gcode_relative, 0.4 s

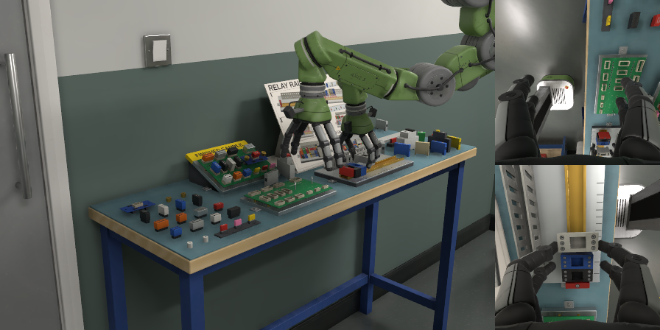R 391 157 61, 0 -19 -98, -100 0 0, 53, tips 18 -33 147, 18 36 147, -18 45 147, -18 -45 147. L 279 519 163, 0 0 -100, 100 -4 0, 126, tips 18 74 147, 18 -74 147, -18 -74 147, -18 74 147. Base. Camera -569 1529 545, 70 -66 -29, -69 -73 -1

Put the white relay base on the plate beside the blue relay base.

T1 G91 G1 X0.1 Y4.2 Z-8.2 A0.0 B0.0 C0.0 S38.4
T2 G91 G1 X-0.1 Y-0.4 Z0.2
